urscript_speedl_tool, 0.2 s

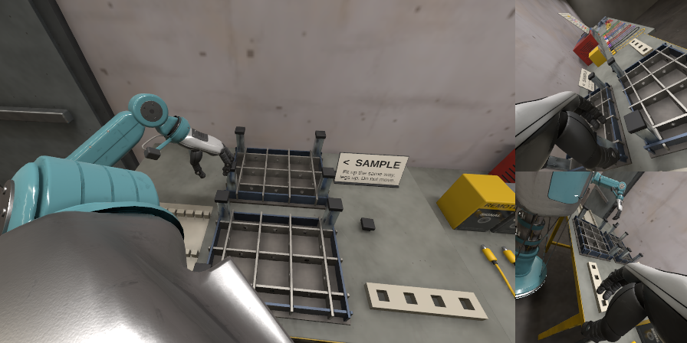R 522 386 -62, 0 100 0, -63 0 78, 52, tips 15 13 124, 21 80 125, 4 80 125. L -121 415 427, 2 100 1, -97 2 -23, 46, tips 15 -17 124, 21 -77 126, 4 -79 125. Base. Head 51 44. Camera 611, 0 70 72, 100 0 0

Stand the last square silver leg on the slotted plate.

speedl(in_tool([0.000, 0.000, 0.000, 0.00, 0.00, 0.00]), a=5) # right
rq_move(118) # right
set_thumb([0.000, 0.000, 0.000]) # right
set_index([0.000, 0.000, 0.000]) # right
set_middle([0.000, 0.000, 0.000]) # right
speedl(in_tool([-0.174, 0.034, 0.012, -0.02, -0.06, -1.16]), a=5) # left
rq_move(126) # left
set_thumb([0.000, 0.000, 0.000]) # left
set_index([-0.003, -0.005, 0.000]) # left
set_middle([0.000, 0.000, 0.000]) # left
set_base([0.000, 0.000, 0.00])
set_head([0.00, 0.00])
